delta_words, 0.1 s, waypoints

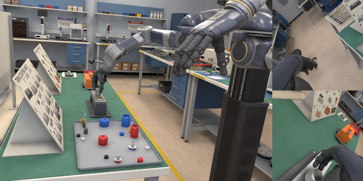R -172 345 1259, 0 100 0, -58 0 82, 36, tips 15 21 124, 24 72 125, 7 73 125, -10 40 65, -21 39 59. L 155 88 552, 0 100 0, 96 0 27, 96, tips 15 12 123, 21 -106 124, 4 -106 125, -13 -107 122, -28 -104 102. Base. Camera 1314, 2 26 97, 100 -8 0

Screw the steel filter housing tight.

R up 1 ccw 15 close 1t500500500i500500500m500500500r500500500l500500500 L up 1 tipaway 0 B501499500
